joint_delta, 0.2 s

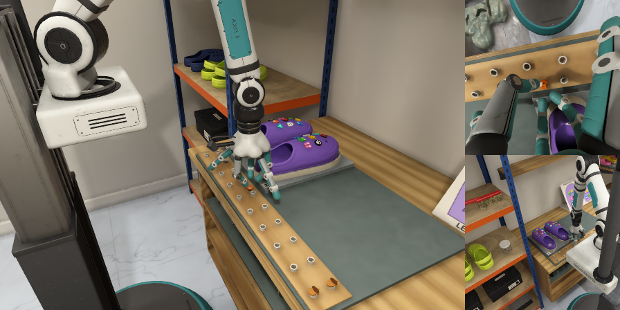R joints 18 38 131 -1 11 -42, 407 -115 54, 0 0 -100, 91 42 0, 26, tips 0 -21 146, 112 -36 129, 13 17 146, -12 17 147, -113 -36 129. Torso joints 824. Base. Camera 84 -767 541, 34 80 -49, 91 -41 -5

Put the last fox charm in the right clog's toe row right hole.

R503490499499511509501t500500500i500500500m499499500r500499500l501500501 B500500500
